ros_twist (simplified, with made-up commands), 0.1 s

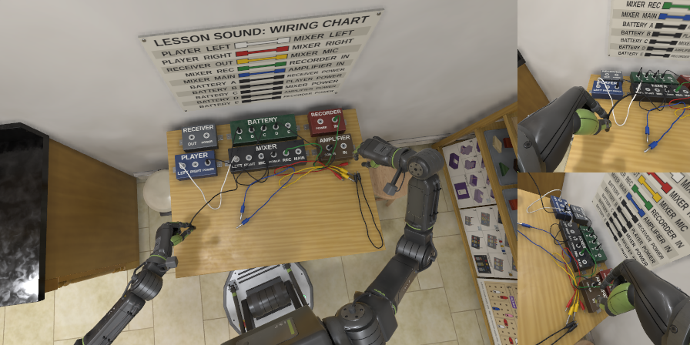R 426 -478 1073, 0 2 -100, 91 42 0, 6, tips 15 32 124, 16 62 125, 6 44 74, -10 40 66, -22 39 60. L 448 121 1011, 5 -61 -79, -100 -8 0, 0, tips 14 -40 126, 16 -54 126, 6 -45 63, -10 -43 57, -22 -42 51. Base. Camera 339 -86 1965, 20 -8 -98, -38 -92 0

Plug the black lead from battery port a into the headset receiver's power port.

right_twist: {linear: {x: 0.000, y: 0.000, z: 0.000}, angular: {x: 0.00, y: 0.00, z: 0.00}}
right_gripper: {position: 0.006}
right_thumb: {thumb_x: 0.000, thumb_y: 0.000, thumb_z: 0.000}
right_index: {index_x: 0.000, index_y: 0.000, index_z: 0.000}
right_middle: {middle_x: 0.000, middle_y: 0.000, middle_z: 0.000}
right_ring: {ring_x: 0.000, ring_y: 0.000, ring_z: 0.000}
right_little: {little_x: 0.000, little_y: 0.000, little_z: 0.000}
left_twist: {linear: {x: 0.000, y: 0.000, z: 0.000}, angular: {x: 0.00, y: 0.00, z: 0.00}}
left_gripper: {position: 0.000}
left_thumb: {thumb_x: 0.000, thumb_y: 0.000, thumb_z: 0.000}
left_index: {index_x: 0.000, index_y: 0.000, index_z: 0.000}
left_middle: {middle_x: 0.000, middle_y: 0.000, middle_z: 0.000}
left_ring: {ring_x: 0.000, ring_y: 0.000, ring_z: 0.000}
left_little: {little_x: -0.005, little_y: 0.010, little_z: 0.007}
cmd_vel: {linear: {x: 0.000, y: 0.000}, angular: {z: 0.00}}
